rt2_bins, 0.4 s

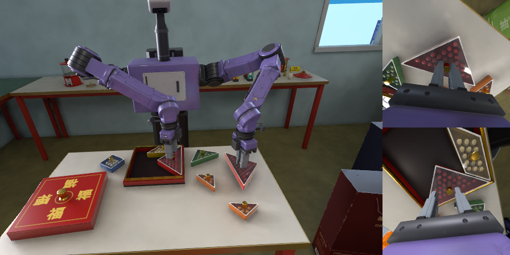R 383 21 79, 0 0 -100, -94 34 0, 42. L 474 301 71, 0 0 -100, 95 30 0, 17. Base. Camera 1137 66 606, -88 5 -48, 7 100 -3

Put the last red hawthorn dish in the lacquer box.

0 187 80 146 128 128 122 141 121 49 154 128 127 208 255 128 128 128
